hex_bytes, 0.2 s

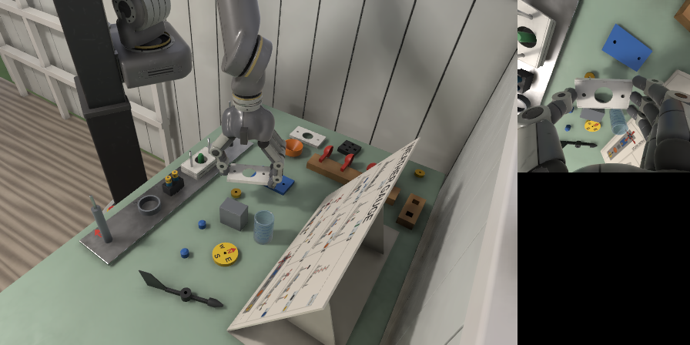R 0 565 624, 4 100 -3, 99 -4 -12, 93, tips 0 -59 176, 30 57 178, 0 57 178, -30 57 178. Base. Camera 665, 3 68 74, 100 -4 0

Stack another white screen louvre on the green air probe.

94960A7037CA7FF4097CA800800800800800800800800800800800800800800800
